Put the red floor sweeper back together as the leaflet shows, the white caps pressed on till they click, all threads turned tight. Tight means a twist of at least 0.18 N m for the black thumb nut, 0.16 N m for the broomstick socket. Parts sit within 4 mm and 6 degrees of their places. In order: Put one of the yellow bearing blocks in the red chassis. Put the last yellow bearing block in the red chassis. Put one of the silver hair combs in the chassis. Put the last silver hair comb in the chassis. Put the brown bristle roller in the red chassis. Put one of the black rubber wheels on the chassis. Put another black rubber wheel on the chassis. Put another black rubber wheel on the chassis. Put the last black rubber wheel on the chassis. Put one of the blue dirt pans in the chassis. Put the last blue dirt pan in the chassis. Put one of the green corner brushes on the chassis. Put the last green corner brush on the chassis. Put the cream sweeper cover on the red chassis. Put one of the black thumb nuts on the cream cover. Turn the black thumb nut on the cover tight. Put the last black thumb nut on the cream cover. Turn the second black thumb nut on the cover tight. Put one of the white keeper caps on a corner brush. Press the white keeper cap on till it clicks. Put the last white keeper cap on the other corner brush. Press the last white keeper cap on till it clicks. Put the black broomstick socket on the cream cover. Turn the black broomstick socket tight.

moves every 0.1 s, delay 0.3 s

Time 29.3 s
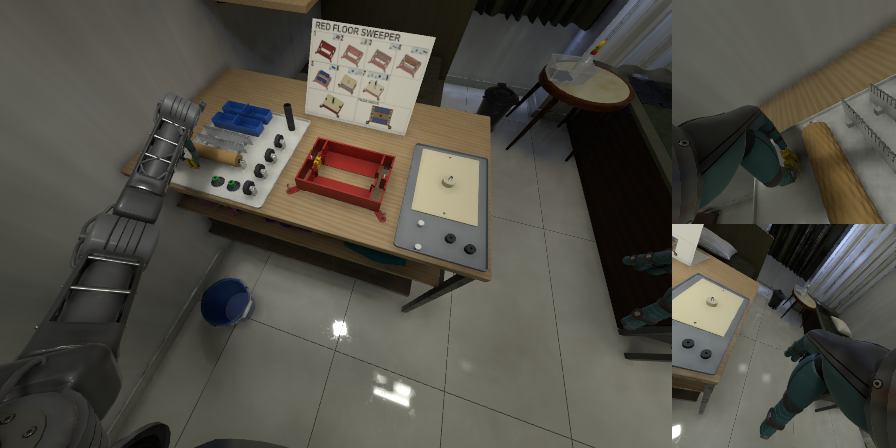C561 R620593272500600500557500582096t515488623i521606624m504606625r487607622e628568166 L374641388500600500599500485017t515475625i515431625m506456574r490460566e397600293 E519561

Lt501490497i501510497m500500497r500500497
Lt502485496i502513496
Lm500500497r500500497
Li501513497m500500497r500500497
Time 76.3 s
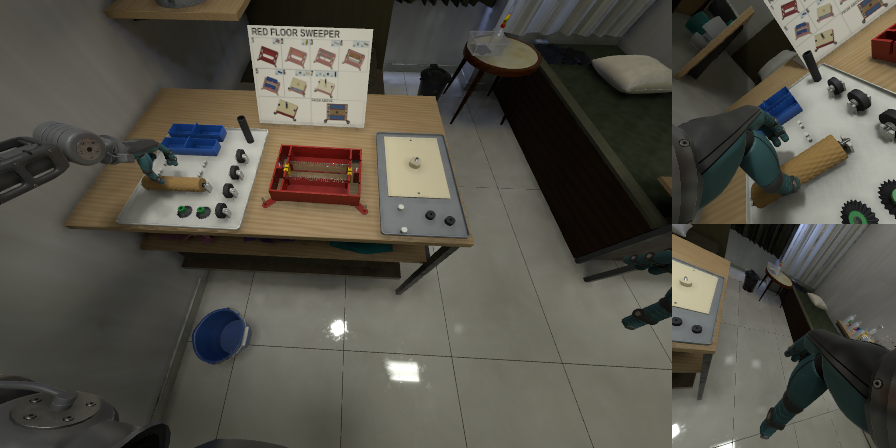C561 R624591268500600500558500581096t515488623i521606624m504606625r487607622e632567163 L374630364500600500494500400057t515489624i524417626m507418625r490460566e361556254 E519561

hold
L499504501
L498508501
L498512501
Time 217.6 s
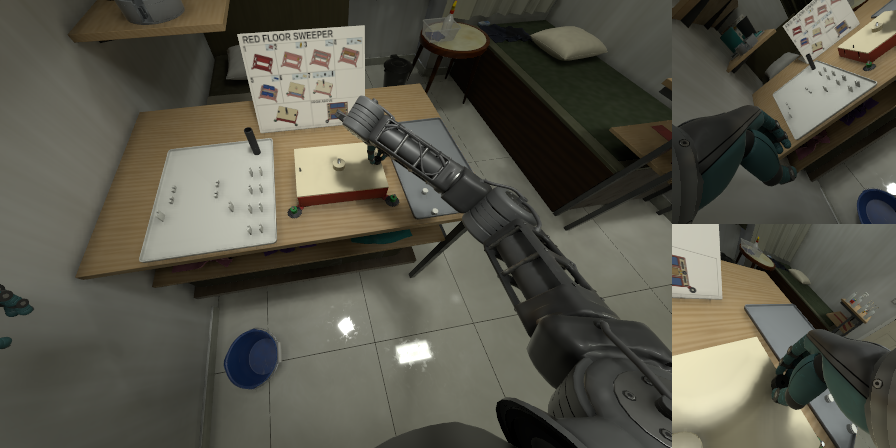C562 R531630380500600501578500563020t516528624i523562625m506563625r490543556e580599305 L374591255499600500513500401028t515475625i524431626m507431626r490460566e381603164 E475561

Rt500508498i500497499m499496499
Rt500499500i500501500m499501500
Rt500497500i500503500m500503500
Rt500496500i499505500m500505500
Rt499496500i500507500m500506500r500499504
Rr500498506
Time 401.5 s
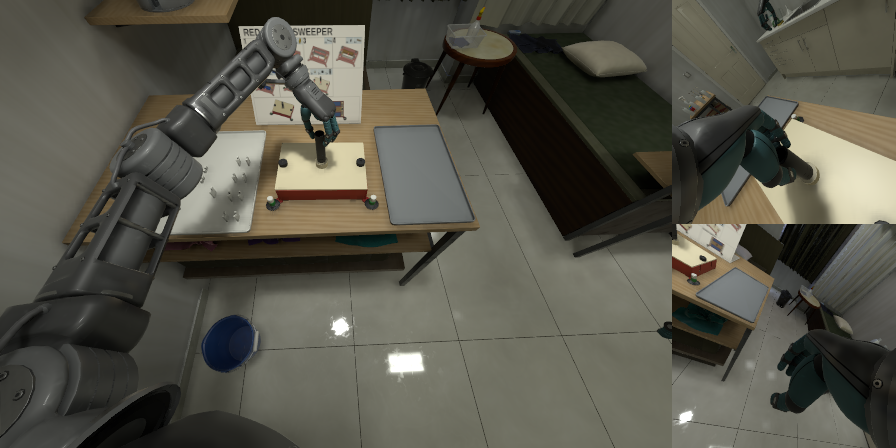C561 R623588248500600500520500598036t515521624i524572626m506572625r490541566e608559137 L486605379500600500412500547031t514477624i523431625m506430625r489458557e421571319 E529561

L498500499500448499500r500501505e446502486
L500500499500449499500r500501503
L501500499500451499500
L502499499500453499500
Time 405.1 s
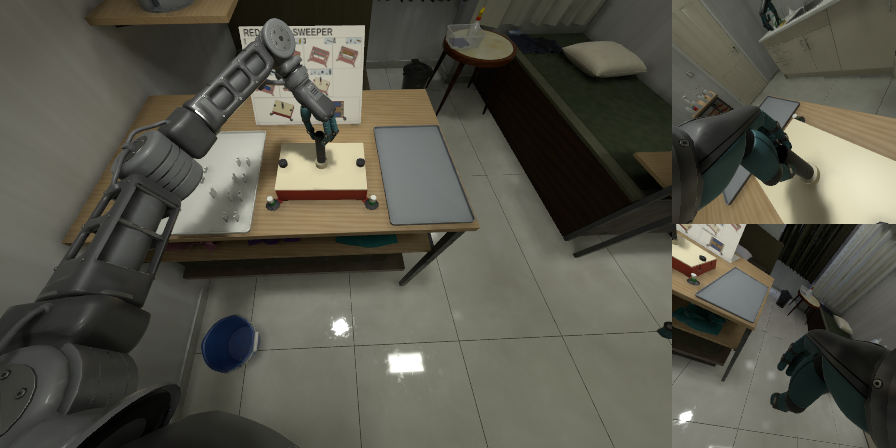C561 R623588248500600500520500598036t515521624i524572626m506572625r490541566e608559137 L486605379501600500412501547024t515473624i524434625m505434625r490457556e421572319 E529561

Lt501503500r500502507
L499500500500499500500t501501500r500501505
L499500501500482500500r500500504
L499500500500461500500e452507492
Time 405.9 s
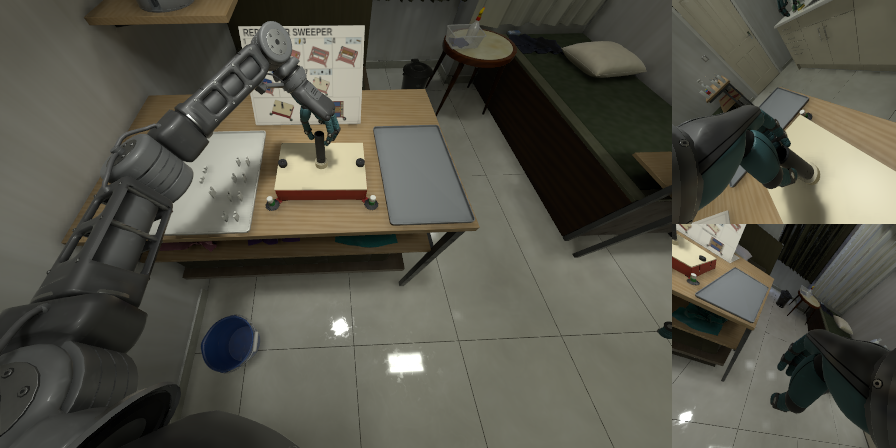C561 R623588248500600500520500598036t515521624i524572626m506572625r490541566e608559137 L485605379499600500401499514033t515478624i524430625m506429626r490460566e406574316 E529561

L501500499500453499500
L500499499500453499500
L501499500500453499500
L501500500500450500500
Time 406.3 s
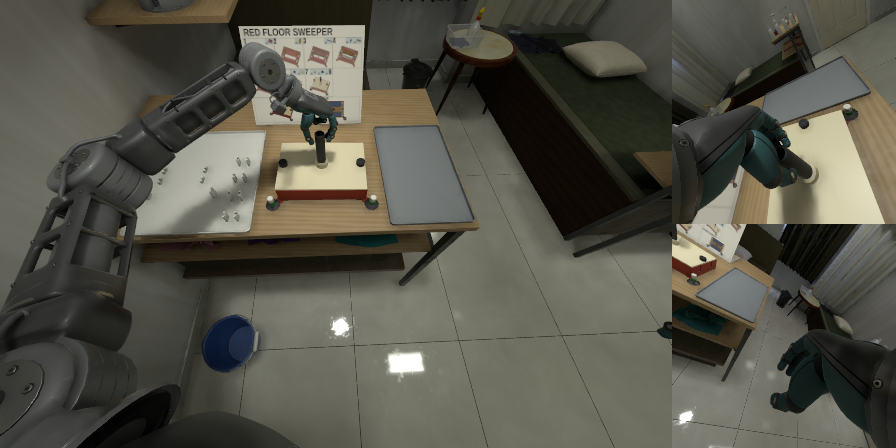C561 R623588248500600500520500598036t515521624i524572626m506572625r490541566e608559137 L486605379499600500416499447033t515478624i524430625m506429626r490460566e395572312 E529561

L501500501500446500500
L501500501500443500500
L500500501500442500500
L500500501500442501500t500495500i500504500m500506499
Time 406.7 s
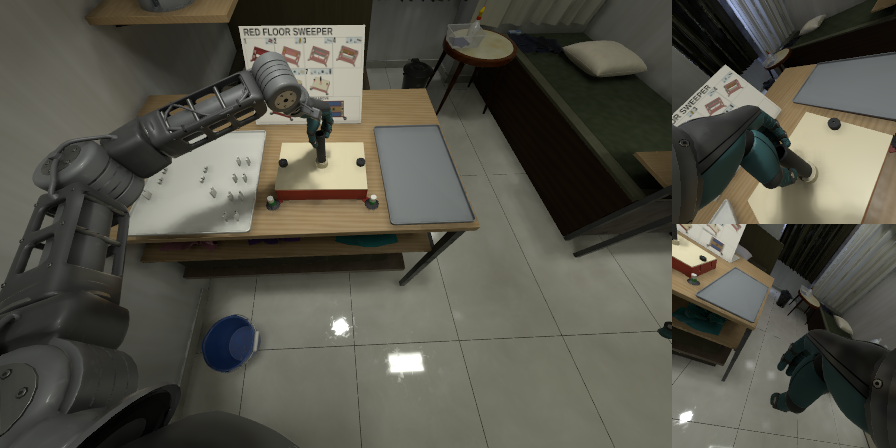C561 R623588248500600500520500598036t515521624i524572626m506572625r490541566e608559137 L486605379499600500469500405033t515478624i524430625m506429626r490460566e400571314 E529561

L500500501500441501500e553499509
L500500500499454501500m500505500
L500500499499476501500t500496500i500504500m500504500
L499501499499505500500m500499500
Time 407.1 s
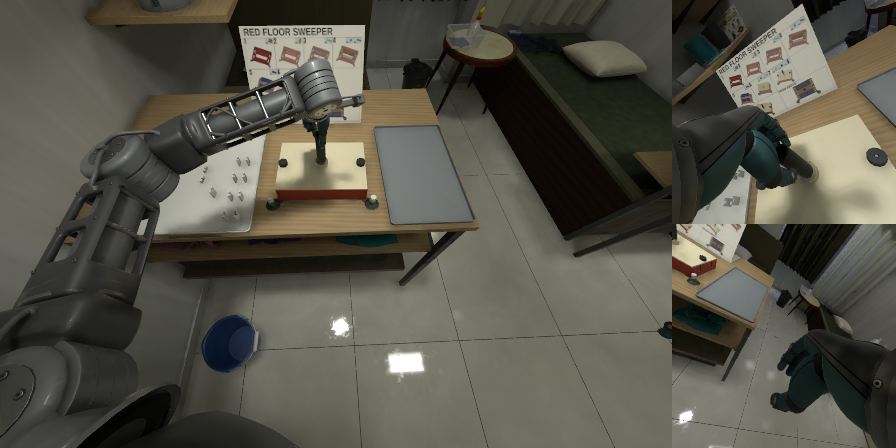C561 R623588248500600500520500598036t515521624i524572626m506572625r490541566e608559137 L486605380500600500548500412028t515475624i524432625m506432625r490460566e418571318 E529561

L500501499500533500500t500501500i500499500m500501499
L500501499500551500500t501489497i499505499m500507498r500500499e452499493
L500501499500557500500t502476492i498511497m499514495r500500497
L500500499500558500500t502475491i498512496
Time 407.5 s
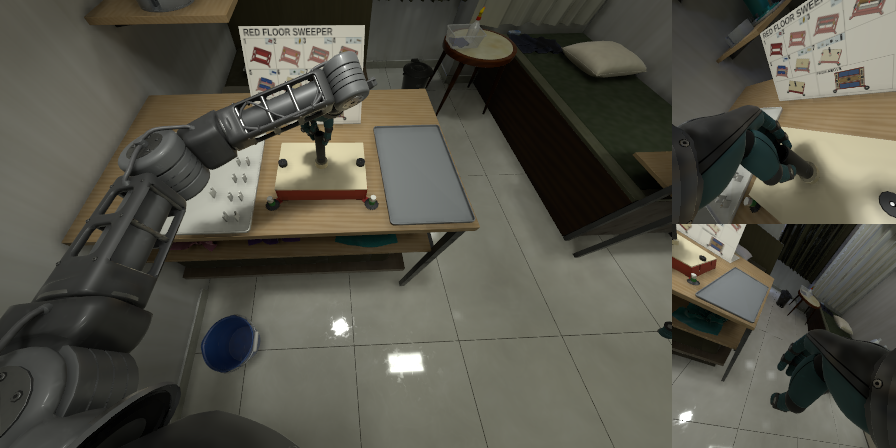C561 R623588248500600500520500598036t515521624i524572626m506572625r490541566e608559137 L486605379500600500565500424023t515472624i524434625m506434625r490460566e419572318 E529561

L501500499500558500500t501475491i498512496m499513495r500500497
L501500499500556499500t502473489i498514495m500514494r500500497e468498488
L501499499500552499500t502471488i498515495m500515493
L500499499500549499500t502473489i498514495r500500497
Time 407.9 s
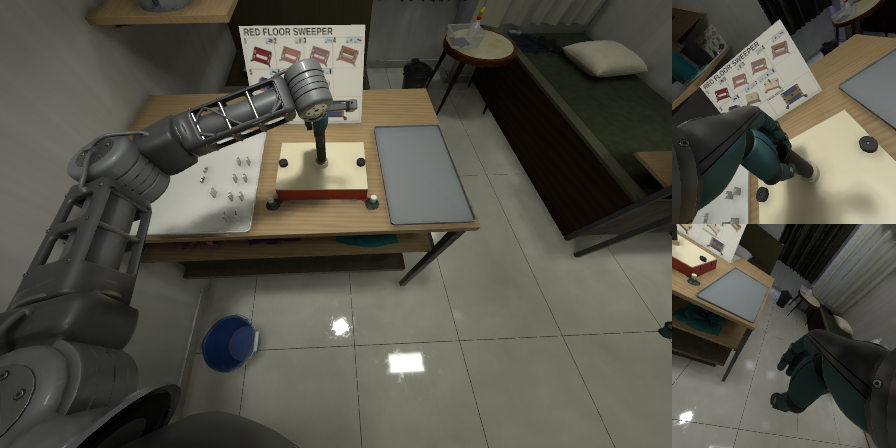C561 R623588248500600500520500598036t515521624i524572626m506572625r490541566e608559137 L486605380499600500490500400019t516470624i523435625m506436625r490459563e400572314 E529561

L501499499499548499500t502475490m500514494
L501499500499548500500t502477491i499513496r500499497
L501499500500549500500i499512496m500513494
L501500500500550500500t502478492m500513495r500499498
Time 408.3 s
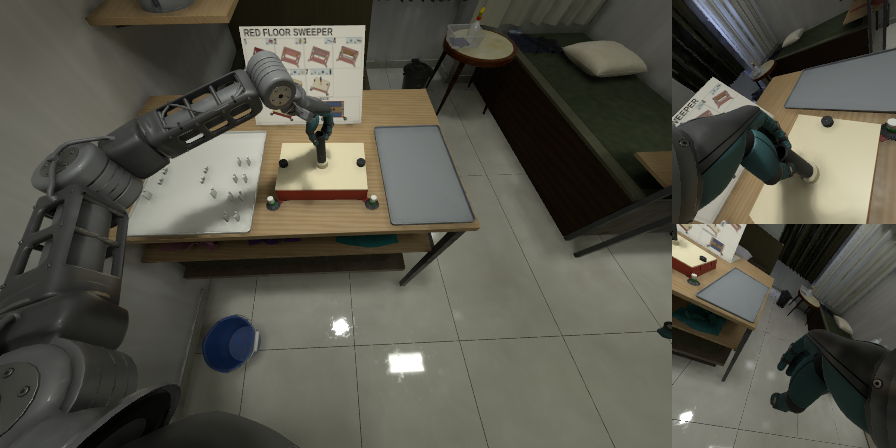C561 R623588248500600500520500598036t515521624i524572626m506572625r490541566e608559137 L486606380499600501421500439019t515469624i523435625m505436625r490459559e395572311 E529561

L501500500500551500500i498511497m500512495r500499499
L501500500500553500500t502478492i498510497
L501500499500547500500r500499499
L501499499500527501500t502479493
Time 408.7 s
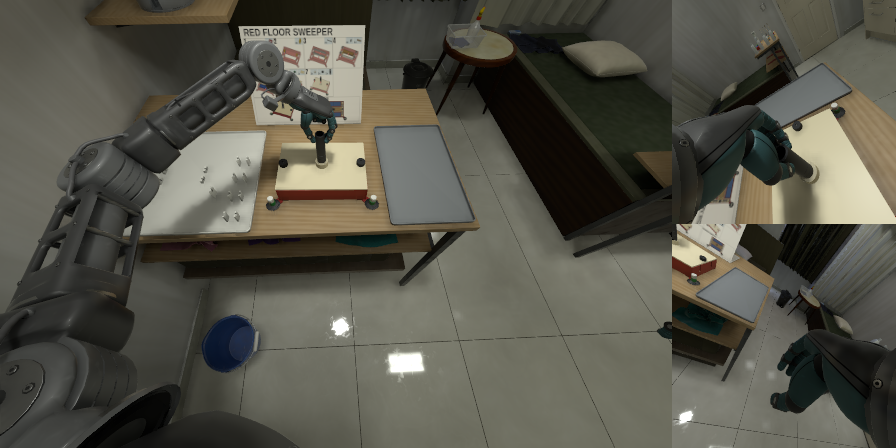C561 R623588248500600500520500598036t515521624i524572626m506572625r490541566e608559137 L486606380500600500400500496019t515470624i524436625m506436625r490458557e407574316 E529561

L501499499500509501500m500511496
hold
L500499499
Lt501486496i499505498m500506497
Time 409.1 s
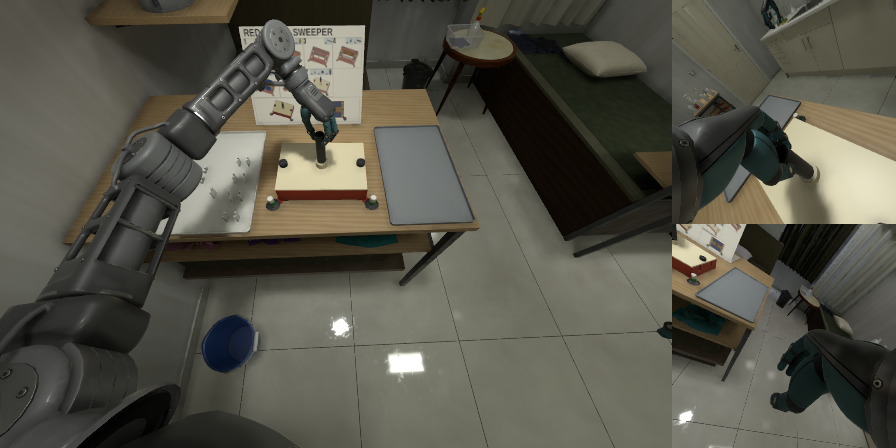C561 R623588248500600500520500598036t515521624i524572626m506572625r490541566e608559137 L486605379501600500411501546020t515471624i523436625m506437625r490457556e421572319 E529561

Lt500498500i500501500m500501500
Lt500502500i500498500m500498500
Lt500503500i500496500m500496500
Lt500504499i500494500m500494499r500501502
Lt500504500i500496501m500494500r500501505
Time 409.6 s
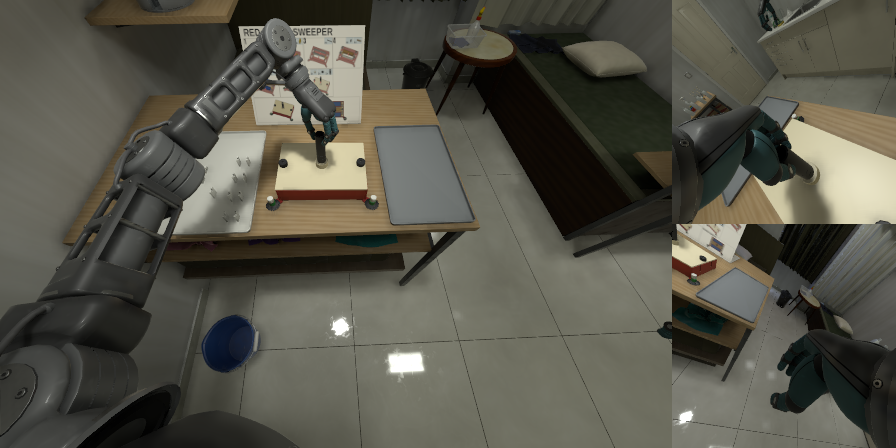C561 R623588248500600500520500598036t515521624i524572626m506572625r490541566e608559137 L486605379501600500412501547023t515474625i523435625m506436625r490457556e421572319 E529561

Lt500502500m500497500r500503506
Li500499500r500502506
L500501500500492500500r500501505
L500501500500472500500r500500504e463505494
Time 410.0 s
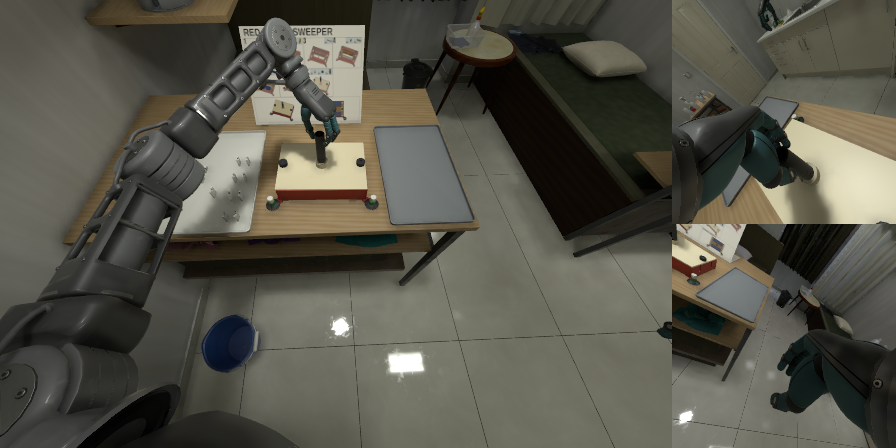C561 R623588248500600500520500598036t515521624i524572626m506572625r490541566e608559137 L486605379501600500411500546033t514477624i523430625m506430625r490458559e421572319 E529561

L499500500500455500500
L498500498500449500500
L500500498500449499500
L502500499500451499500
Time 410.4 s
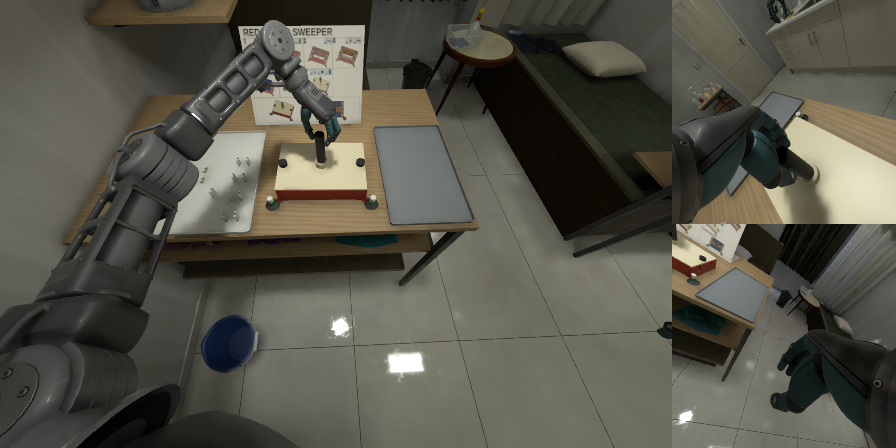C561 R623588248500600500520500598036t515521624i524572626m506572625r490541566e608559137 L486605380500600501403500523033t514478624i523429625m506429625r490460565e409574316 E529561

L501500499500453499500e479493492
L501499499500454499500
L500500500500453499500
L501500500500451499500
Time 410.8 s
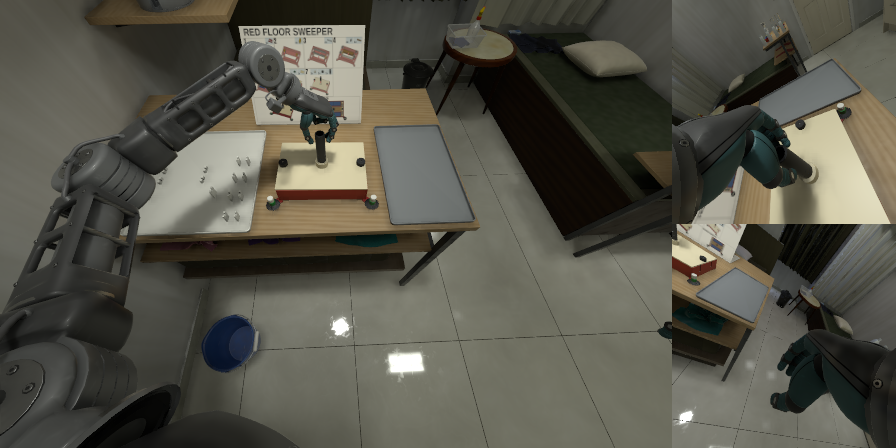C561 R623588248500600500520500598036t515521624i524572626m506572625r490541566e608559137 L486605379499600500411499454033t514478624i523429625m506429625r490460566e396573312 E529561

L501500501500448500500
L501500501500444500500
L500500501500442500500
L500500501500442500500t501494500i500505500m500505500
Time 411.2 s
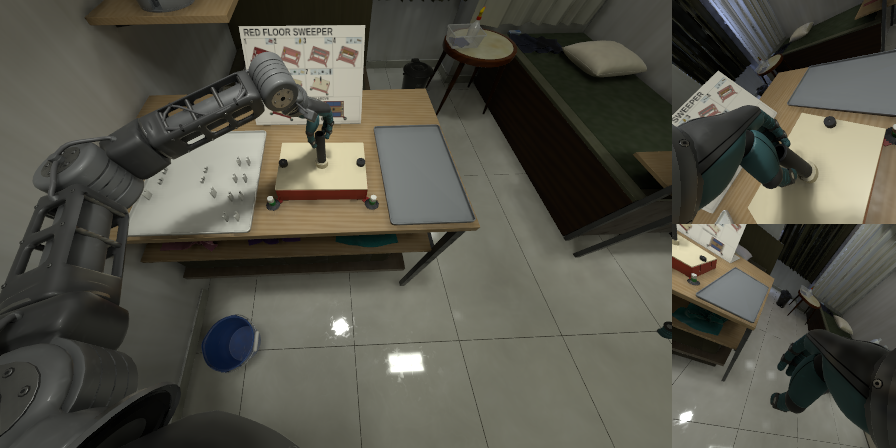C561 R623588248500600500520500598036t515521624i524572626m506572625r490541566e608559137 L486605379500600500460500408033t514478624i523429625m506429625r490460566e398572313 E529561

L500500501499442500500t501497500i500502500m500501500e554498512
L500500501499445501500t501486497i500506499m500506498r500500498
L500500500500464501500t500496500i500504500m501504500r500500501
L500501499500485501500t500502501r500500501
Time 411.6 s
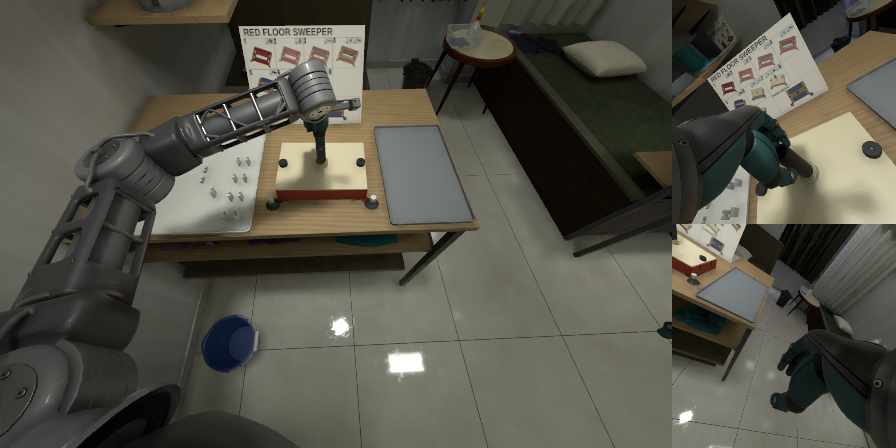C561 R623588248500600500520500598036t515521624i524572626m506572625r490541566e608559137 L486606379500600500539500408028t515475624i523432625m506432625r490460566e416572318 E529561

Lt502497500i500501500m500501500r500500501
Lt503482494i499507498m499506497r500500498
Lt504469487i498513495m499511494r500500497
Lt504468486i498515495m499513494r500500497
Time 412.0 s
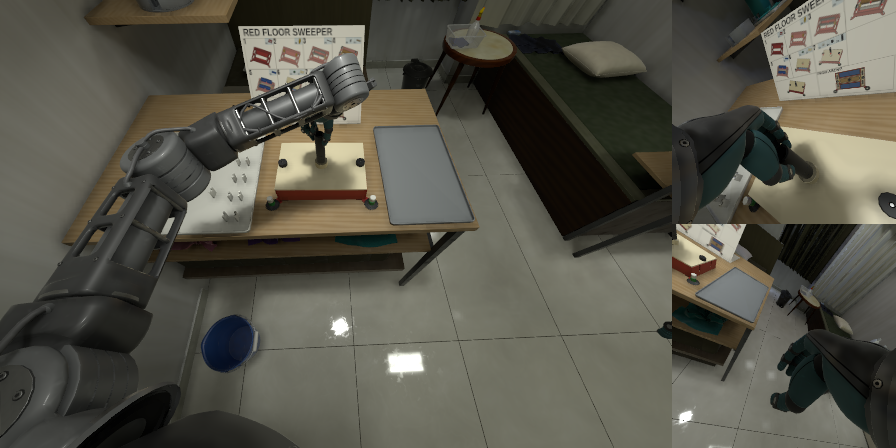C561 R623588248500600500520500598036t515521624i524572626m506572625r490541566e608559137 L485605379500600500574500432023t514473625i524435625m507435625r490460566e425572319 E529561

L499500500500503500500t504469487i498517494m500515494r500500497
L499500500500518500500r500500497
L499500500500534500500r500500497
L500500500499543500500r500500497e459497494
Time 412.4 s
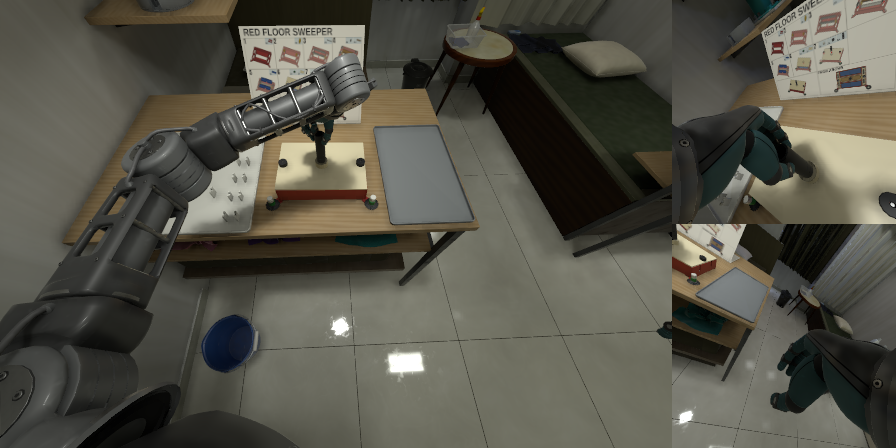C561 R623588248500600500520500598036t515521624i524572626m506572625r490541566e608559137 L486605379500600500572500431019t515469623i524435625m506436624r490460563e424572319 E529561

L500500500499545500500
L500500500500545500500r500499497
L501500499500545499500
L501500499500545499500
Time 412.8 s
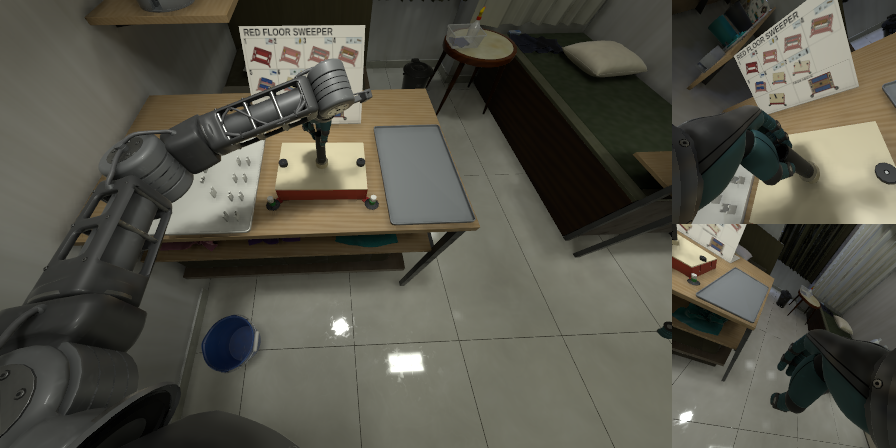C561 R623588248500600500520500598036t515521624i524572626m506572625r490541566e608559137 L486606379499600500534500406019t515469624i525435625m507436624r490460559e410572317 E529561

L501499499500545499500r500499499
L501500499500545500500e483500493
L501500499500545500500
L501499499500545500500r500498499
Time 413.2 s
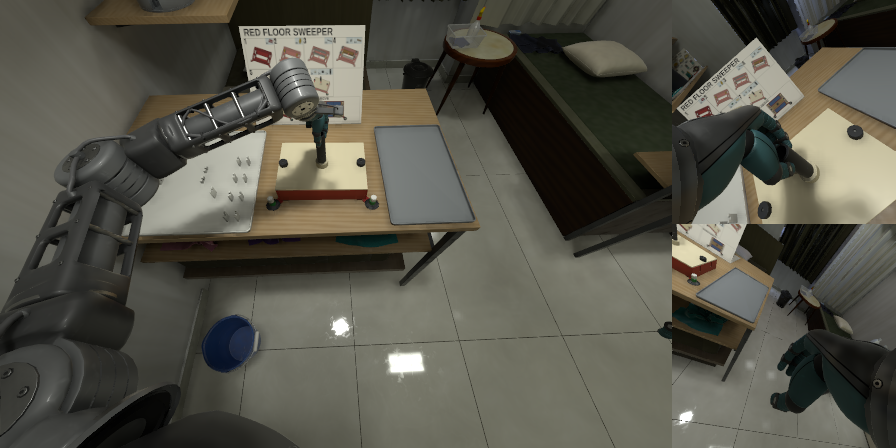C561 R623588248500600500520500598036t515521624i524572626m506572625r490541566e608559137 L485606380499600500471500404019t515469624i525435625m507436624r490459557e398573313 E529561

L501499499499544499500
L501500499499544500500
L502500499500545500500
L501500499500546500500
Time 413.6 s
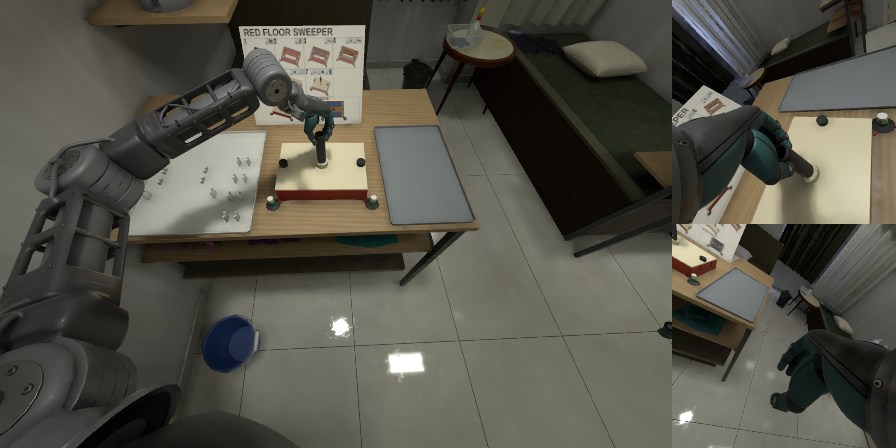C561 R623588248500600500520500598036t515521624i524572626m506572625r490541566e608559137 L485606380499600501420500440019t515469624i525435625m507435625r490457556e396574312 E529561

L501500499499546500500e540497513
L501500498499546501500
L501500497500543501500
L501499496499528501500
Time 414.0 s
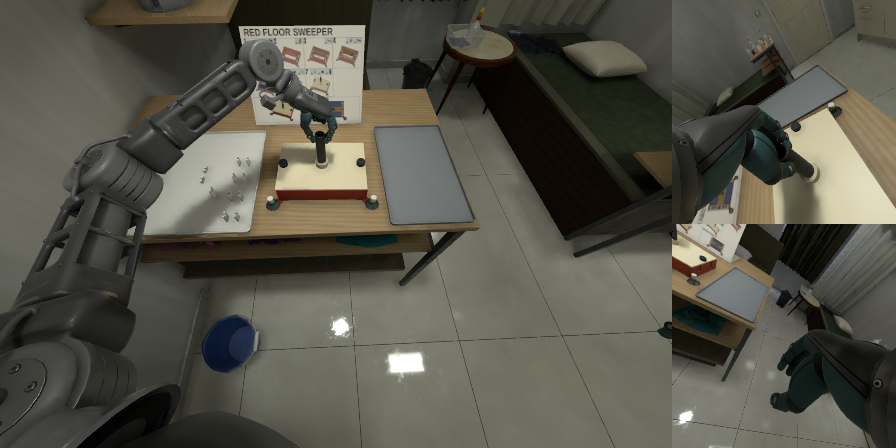C561 R623588248500600500520500598036t515521624i524572626m506572625r490541566e608559137 L485606380501600501400501500019t517469624i524435625m506436624r490456555e407575316 E529561

L499501499500495500500t496468486m500511494
hold
Lt493468486m499510495
L500501499499501501500
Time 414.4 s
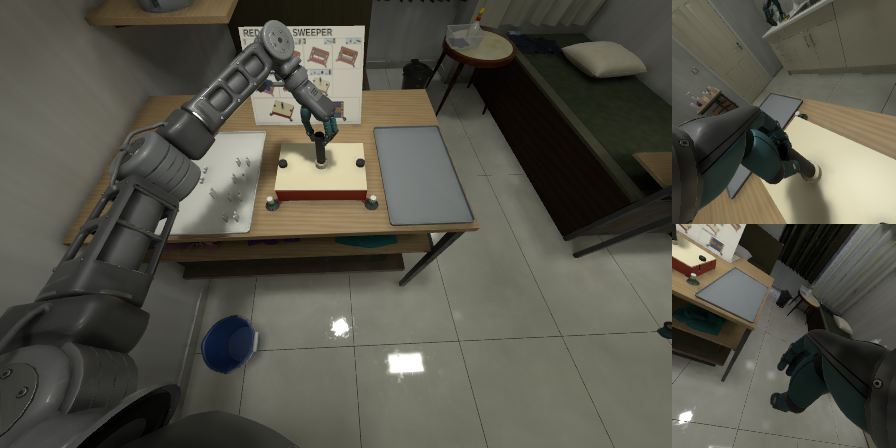C561 R623588249500600500520500598036t515521624i524572626m506572625r490541566e608559137 L486606380501600501408501539018t523470624i524435625m506439624r490456555e418573318 E529561

hold
hold
L501500498499505501500t495470487i497518494m501512495
L501500496498511502500
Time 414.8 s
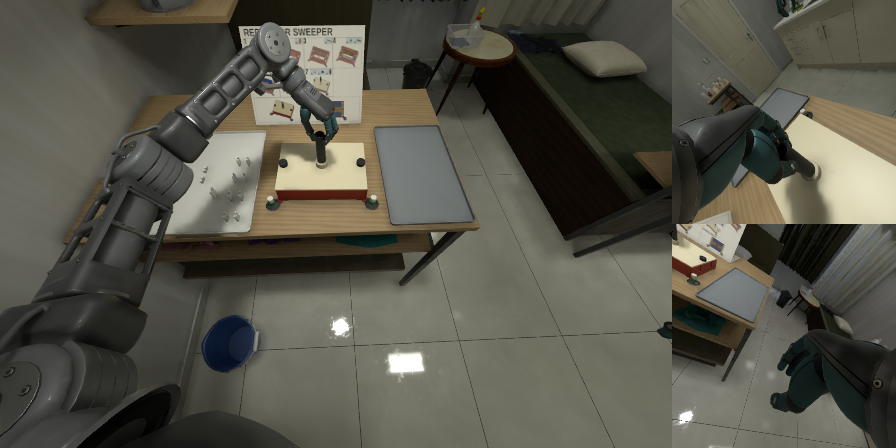C561 R623588248500600500520500598036t515521624i524572626m506572625r490541566e608559137 L486606380501600501406501533018t520469624i524434625m505437624r490456555e416574318 E529561

L501500496498514502500
L500500500501496499500t494469486
L500500500501490499500
L499500499
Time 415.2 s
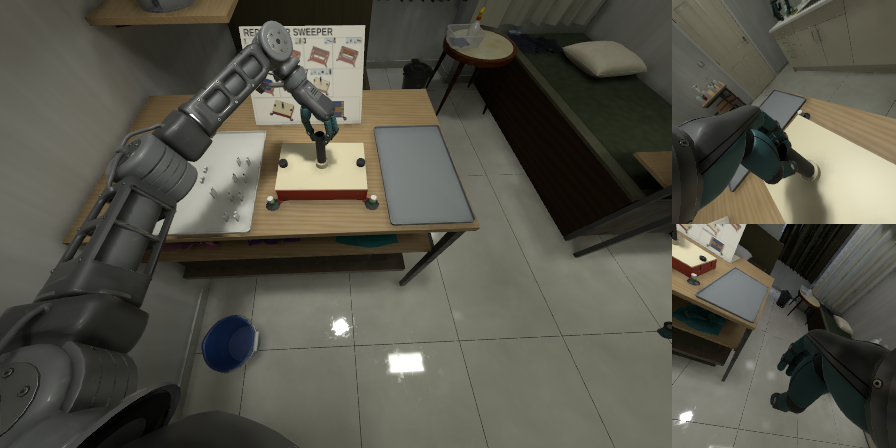C561 R623588249500600500520500598036t515521624i524572626m506572625r490541566e608559137 L486606380500600500409500541018t519469624i523434625m505437624r490456555e421573319 E529561

Lt495469486m500513494
hold
L500500499500506500500
L500500498499514501500
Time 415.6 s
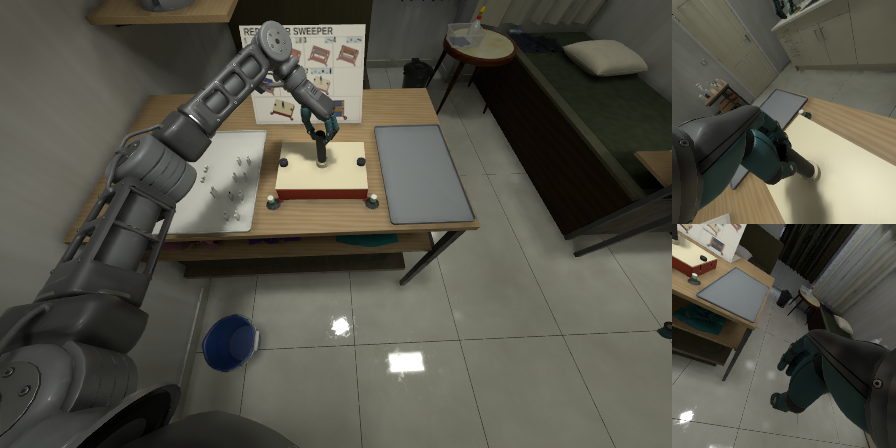C562 R623588249500600500520500598036t515521624i524572626m506572625r490541566e608559137 L486605380501600501406501534019t517469624i524434625m506437625r490456555e417574318 E529561

L500500500500499500500
Lt493469486
hold
hold
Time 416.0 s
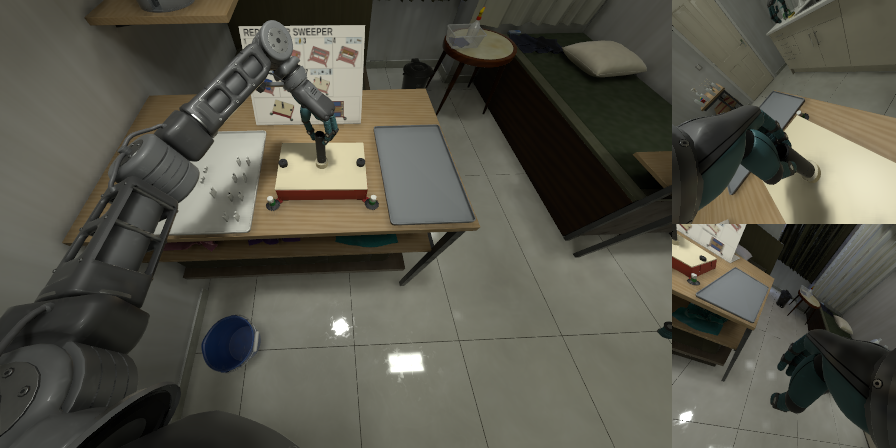C561 R623588249500600500520500598036t515521624i524572626m506572625r490541566e608559137 L486606380501600501408501540019t519469624i523434625m506437624r490456555e419573318 E529561

hold
Lt495474489i498515495m499512495
Lt497489496i499506498m500505498
Lt500501500i500499500m500499500
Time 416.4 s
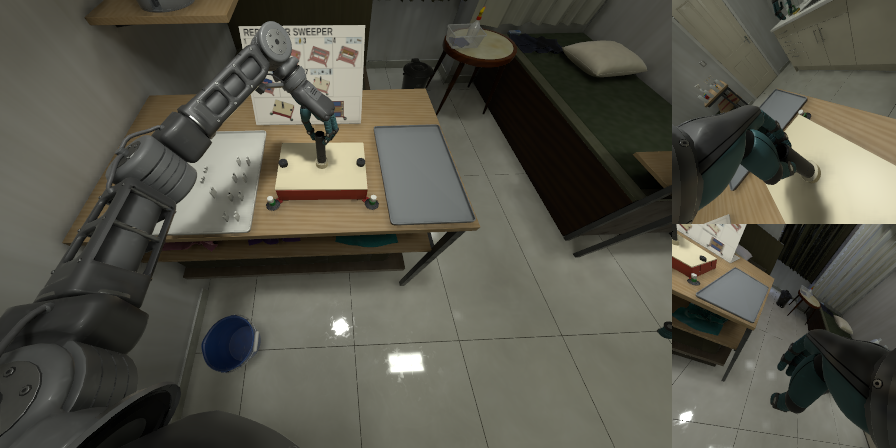C561 R623588248500600500520500598036t515521624i524572626m506572625r490541566e608559137 L486606380501600501406501535019t517469624i524434625m506436625r490456555e417574318 E529561

Lt500503500i500497500m501497500
Lt499504500i500496500m500495500
Lt498509500i500492500m500491500r500502504
Li500495500r500501505
Li500498500r500501505
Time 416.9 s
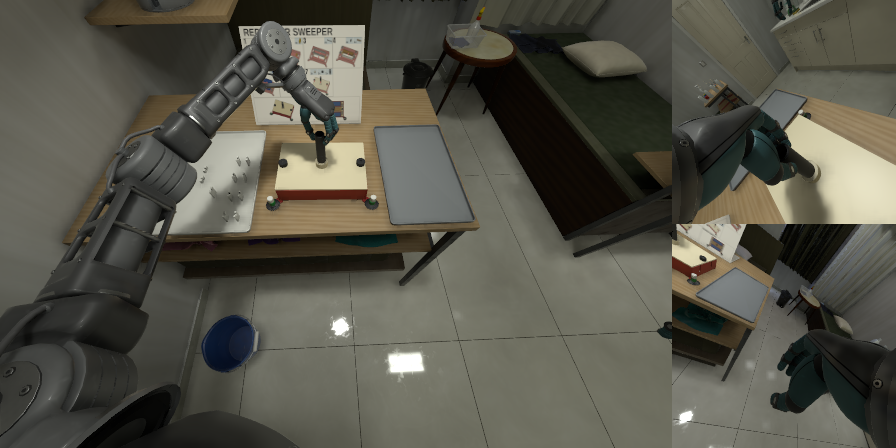C561 R623588248500600500520500598036t515521624i524572626m506572625r490541566e608559137 L486606380501600501406501535024t518472624i524432625m506434625r490456555e417574318 E529561

Lt499501500r500501505
Lr500501505
Lr500502504
hold
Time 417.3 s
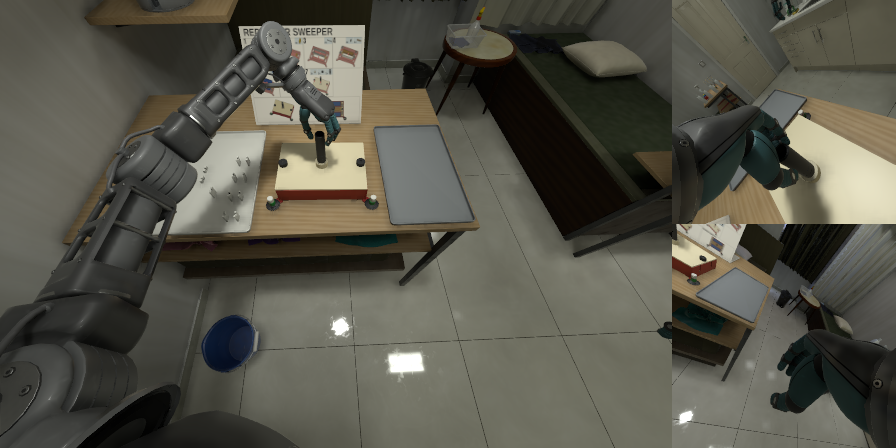C561 R623588248500600500520500598036t515521624i524572626m506572625r490541566e608559137 L486606380501600501407501536039t516480624i524426625m506426625r490458561e417574318 E529561

hold
L500489500r500500501
L499478499500499500500t500507500i500493500m500494500
L493469494500494500500t500511500i500489500m500490500
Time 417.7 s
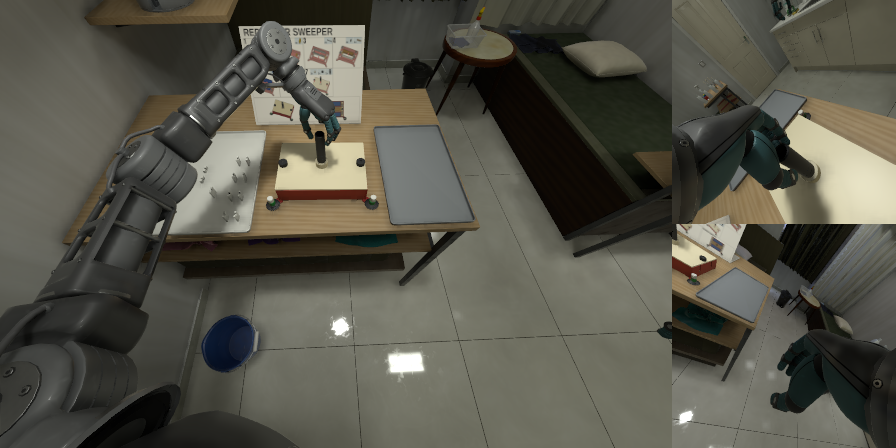C561 R623588248500600500520500598036t515521624i524572626m506572625r490541566e608559137 L486606380501600501407501536038t515479624i524427625m506426625r490460565e417574318 E529561

L484469488500488500500
L473474480500480500500e446495487
L466482474499475500500
L463489471499473500500
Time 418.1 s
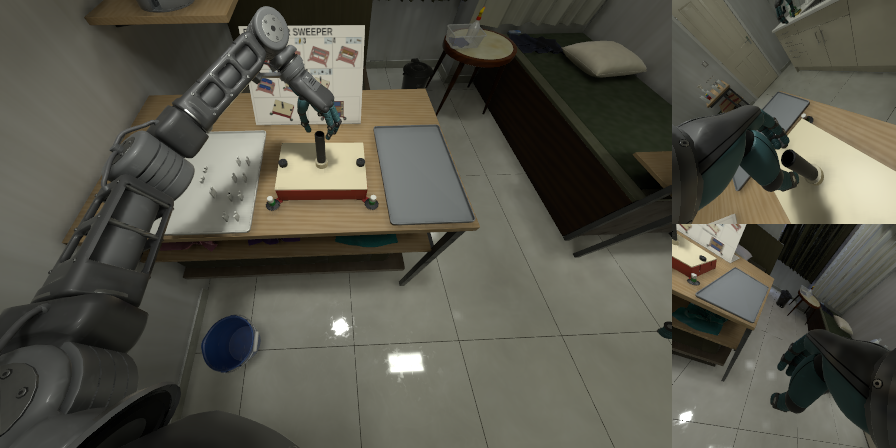C561 R623588249500600500520500598036t515521624i524572626m506572625r490541566e608559137 L484596379501600501405501530054t515487624i524418625m506419625r490460566e411571317 E529561

L464492470499472499500
L465493470499472499500
L464494471498472500500
L464494471498473500500
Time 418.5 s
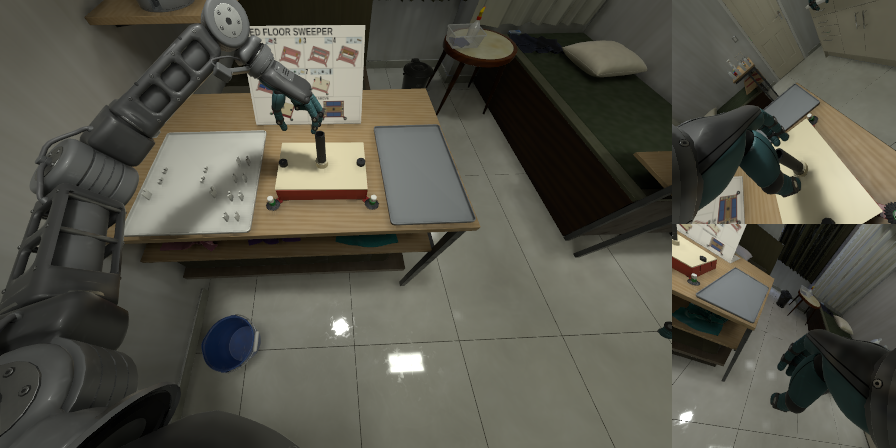C561 R623588248500600500520500598036t515521624i524572626m506572625r490541566e608559137 L470589369500600502400500496059t515490624i524416625m506416625r490460566e385570306 E529561

L465493472499473500500
L468494474499476500500
L473496478499479500500
L479497484499484500500
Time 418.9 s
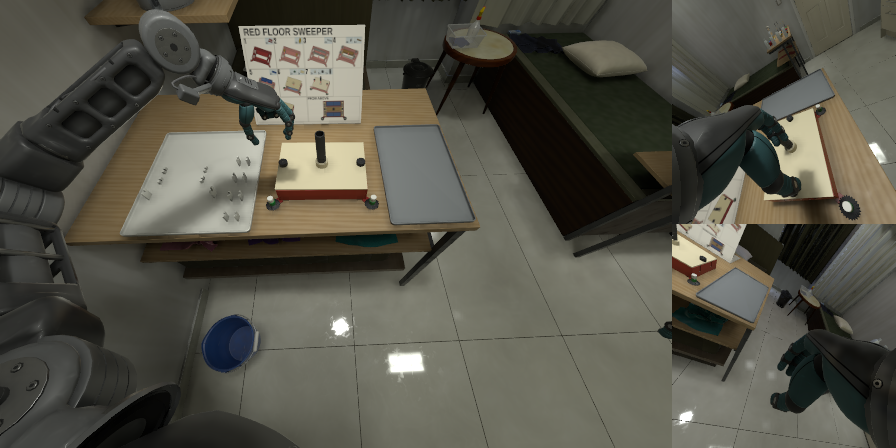C561 R623588248500600500520500598036t515521624i524572626m506572625r490541566e608559137 L455586357500600501410501457059t515490624i524416625m506416625r490460566e366565289 E529561

L485497489500488500500
L492498494500493500500
hold
hold
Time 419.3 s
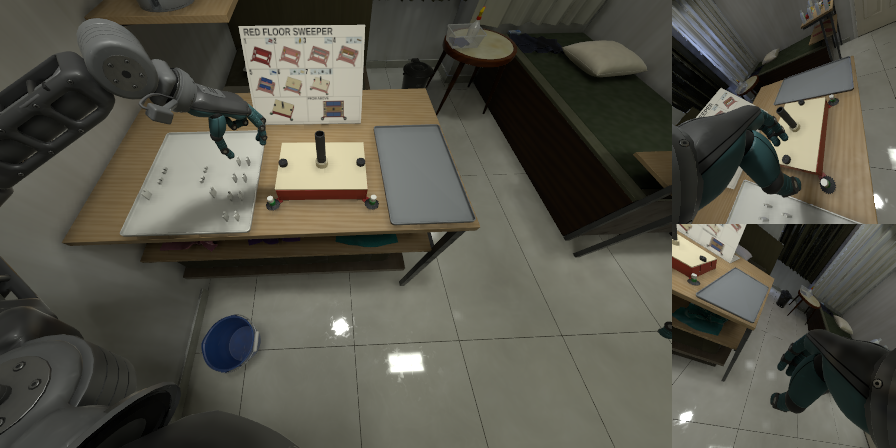C561 R623588248500600500520500598036t515521624i524572626m506572625r490541566e608559137 L445585348500600500425500433059t515490624i524416625m506416625r490460566e358561277 E529561

hold
hold
hold
hold
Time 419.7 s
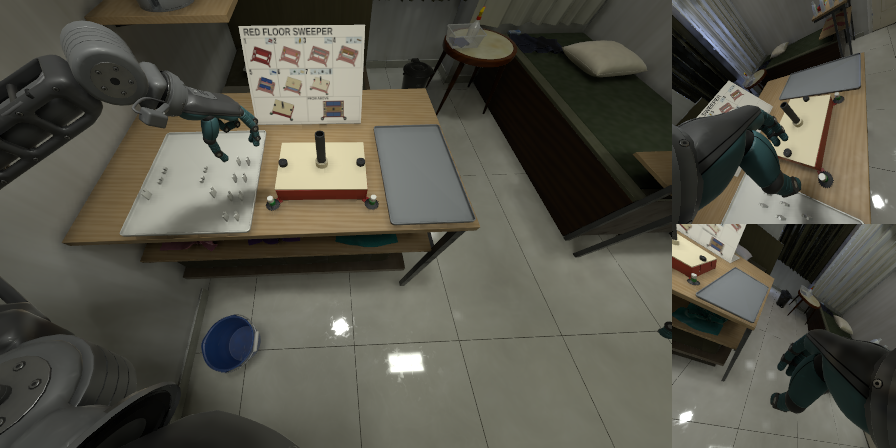C561 R623588248500600500520500598036t515521624i524572626m506572625r490541566e608559137 L443584347500600500428500430059t515490624i524416625m506416625r490460566e358560276 E529561

hold
hold
hold
hold
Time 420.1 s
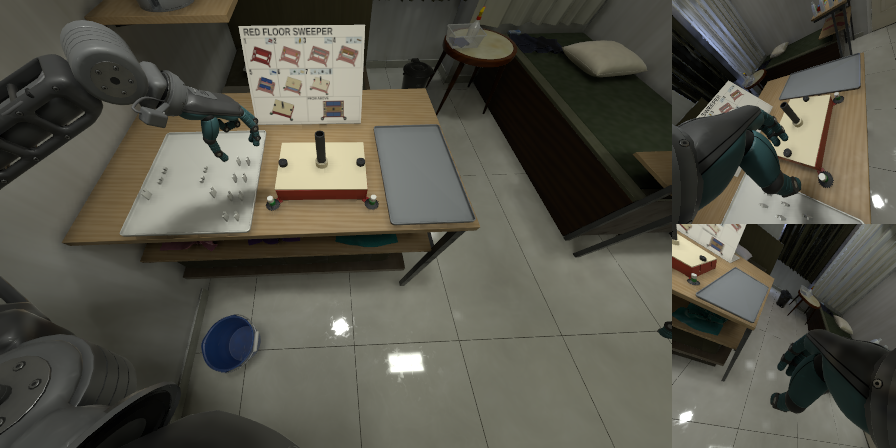C561 R623588248500600500520500598036t515521624i524572626m506572625r490541566e608559137 L443584347500600500428500430059t515490624i524416625m506416625r490460566e358560276 E529561

hold
hold
hold
hold
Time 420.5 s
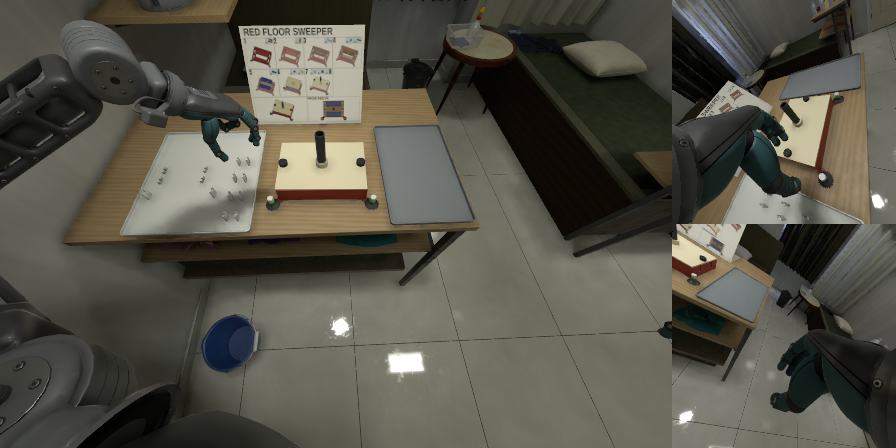C561 R623588248500600500520500598036t515521624i524572626m506572625r490541566e608559137 L443584347500600500428500430059t515490624i524416625m506416625r490460566e358560276 E529561

done
